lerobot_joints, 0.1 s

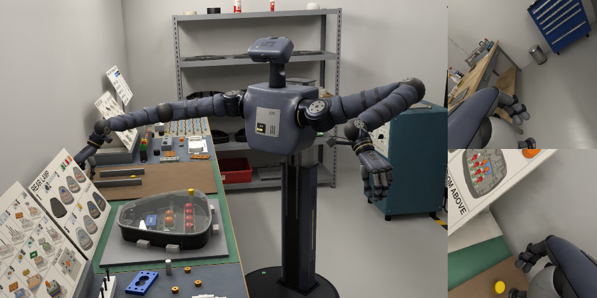R joints 79 55 -78 53 77 -52 11, 687 -520 97, 0 1 -100, 98 -19 0, 31, tips 15 24 125, 24 70 126, 6 70 125, -9 41 65, -21 39 59. L joints 51 121 -62 132 49 -68 93, 331 573 182, 9 17 -98, -49 -85 -19, 27, tips 15 -26 124, 23 -68 126, 6 -67 126, -10 -40 66, -21 -39 60. Torso joints 702. Base. Camera 1558 1124 734, -69 -66 -29, -68 73 -4
{"right_j1.pos": 78.9, "right_j2.pos": 54.9, "right_j3.pos": -78.2, "right_j4.pos": 53.1, "right_j5.pos": 77.1, "right_j6.pos": -51.9, "right_j7.pos": 10.9, "right_grip.pos": 32, "right_thumb_x.pos": 14.8, "right_thumb_y.pos": 24.4, "right_thumb_z.pos": 124.8, "right_index_x.pos": 24.1, "right_index_y.pos": 69.7, "right_index_z.pos": 125.9, "right_middle_x.pos": 6.5, "right_middle_y.pos": 70.1, "right_middle_z.pos": 125.2, "right_ring_x.pos": -9.5, "right_ring_y.pos": 40.7, "right_ring_z.pos": 65.5, "right_little_x.pos": -21.4, "right_little_y.pos": 38.6, "right_little_z.pos": 59.4, "left_j1.pos": 51.2, "left_j2.pos": 120.7, "left_j3.pos": -62.1, "left_j4.pos": 132.5, "left_j5.pos": 48.8, "left_j6.pos": -67.6, "left_j7.pos": 93.5, "left_grip.pos": 28, "left_thumb_x.pos": 15.1, "left_thumb_y.pos": -25.7, "left_thumb_z.pos": 124.5, "left_index_x.pos": 23.3, "left_index_y.pos": -67.5, "left_index_z.pos": 125.7, "left_middle_x.pos": 6.5, "left_middle_y.pos": -67.4, "left_middle_z.pos": 125.6, "left_ring_x.pos": -9.6, "left_ring_y.pos": -40.3, "left_ring_z.pos": 65.9, "left_little_x.pos": -21.5, "left_little_y.pos": -39.1, "left_little_z.pos": 59.7, "t1.pos": 701.6, "forward.pos": 0.0, "left.pos": 0.0, "turn_left.pos": 0.0}

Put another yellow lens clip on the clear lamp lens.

{"right_j1.pos": 78.7, "right_j2.pos": 54.3, "right_j3.pos": -80.2, "right_j4.pos": 52.3, "right_j5.pos": 76.9, "right_j6.pos": -50.2, "right_j7.pos": 12.4, "right_grip.pos": 32, "right_thumb_x.pos": 15.1, "right_thumb_y.pos": 24.6, "right_thumb_z.pos": 124.8, "right_index_x.pos": 24.0, "right_index_y.pos": 69.1, "right_index_z.pos": 125.8, "right_middle_x.pos": 6.5, "right_middle_y.pos": 70.2, "right_middle_z.pos": 125.2, "right_ring_x.pos": -9.5, "right_ring_y.pos": 40.7, "right_ring_z.pos": 65.6, "right_little_x.pos": -21.0, "right_little_y.pos": 38.6, "right_little_z.pos": 58.7, "left_j1.pos": 51.3, "left_j2.pos": 120.8, "left_j3.pos": -62.0, "left_j4.pos": 132.4, "left_j5.pos": 49.0, "left_j6.pos": -67.6, "left_j7.pos": 93.3, "left_grip.pos": 28, "left_thumb_x.pos": 15.2, "left_thumb_y.pos": -25.1, "left_thumb_z.pos": 125.0, "left_index_x.pos": 23.3, "left_index_y.pos": -67.5, "left_index_z.pos": 125.7, "left_middle_x.pos": 6.5, "left_middle_y.pos": -67.1, "left_middle_z.pos": 125.8, "left_ring_x.pos": -9.7, "left_ring_y.pos": -40.2, "left_ring_z.pos": 65.9, "left_little_x.pos": -20.8, "left_little_y.pos": -38.9, "left_little_z.pos": 59.2, "t1.pos": 700.5, "forward.pos": 0.0, "left.pos": 0.0, "turn_left.pos": 0.0}
